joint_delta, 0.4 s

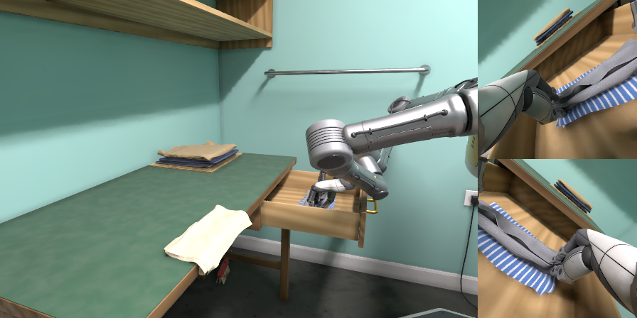R joints 57 63 -101 119 -8 -56 108, 585 -198 701, 24 5 -97, 96 17 24, 0, tips 17 40 134, 25 52 135, 7 53 136, -11 52 131. L joints 73 30 -111 118 13 -92 130, 555 19 701, 24 2 -97, -97 -10 -24, 0, tips 17 -39 135, 26 -54 136, 7 -55 137, -11 -53 132. Torso joints 609. Base. Camera 265 1093 1171, 48 -84 -25, -87 -50 -1

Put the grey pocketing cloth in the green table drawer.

R507503496511519496491550t496475500i500532501m499534501r500535501 L499503506510510501498549t496524499i500470500m500472499r500467500 B500500500
